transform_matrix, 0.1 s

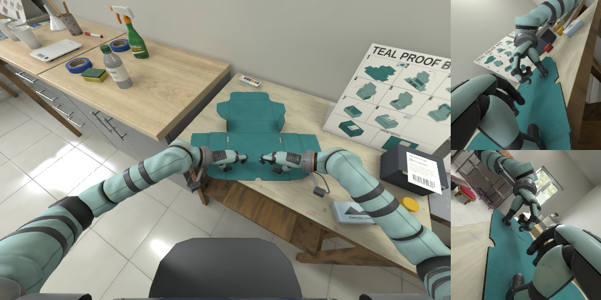R 402 -140 16, 17 44 -88, 32 82 47, 20, tips 13 17 91, 14 63 92, 5 37 62. L 405 -40 17, 12 -46 -88, -23 85 -47, 21, tips 13 -16 90, 14 -63 91, 5 -37 62. Base. Head 0 48. Camera 141 0 503, 56 0 -83, 0 -100 0
right matrix: -0.932 0.318 0.173 0.402 0.362 0.824 0.436 -0.140 -0.004 0.469 -0.883 0.016; gripper: 0.020; thumb: 0.013 0.017 0.091; index: 0.014 0.063 0.092; middle: 0.005 0.037 0.062
left matrix: -0.966 -0.226 0.122 0.405 -0.257 0.852 -0.456 -0.040 -0.001 -0.472 -0.882 0.017; gripper: 0.021; thumb: 0.013 -0.016 0.090; index: 0.014 -0.063 0.091; middle: 0.005 -0.037 0.062
base: 0.000 0.000 0.000
head: 0.001 0.836

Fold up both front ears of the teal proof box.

right matrix: -0.932 0.319 0.172 0.402 0.362 0.824 0.436 -0.140 -0.003 0.469 -0.883 0.014; gripper: 0.021; thumb: 0.013 0.016 0.091; index: 0.013 0.063 0.091
left matrix: -0.966 -0.227 0.122 0.405 -0.257 0.852 -0.456 -0.041 0.000 -0.472 -0.882 0.014; index: 0.013 -0.063 0.091; middle: 0.005 -0.037 0.063
head: 0.002 0.836
